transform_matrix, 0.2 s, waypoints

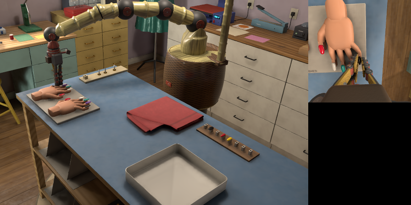R 827 -191 850, 0 1 -100, 18 -98 -1, 10. Camera 1233 1491 1661, -47 -74 -49, -85 52 3
matrix: 0.984 0.178 0.001 0.827 0.178 -0.984 0.007 -0.191 0.002 -0.007 -1.000 0.850; gripper: 0.010

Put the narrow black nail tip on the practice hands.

matrix: 0.984 0.177 0.000 0.827 0.177 -0.984 0.009 -0.191 0.002 -0.009 -1.000 0.848; gripper: 0.025
